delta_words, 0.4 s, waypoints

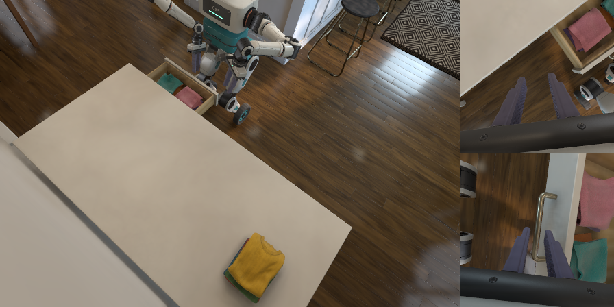R -107 1366 1348, -3 89 -45, -60 -37 -71, 26. L 82 1097 975, -22 98 -5, -39 -4 92, 40. Base. Camera 2128, 8 88 47, 100 -9 0

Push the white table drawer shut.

R left 2 down 47 near 25 tipaway 0 L right 0 B500500500
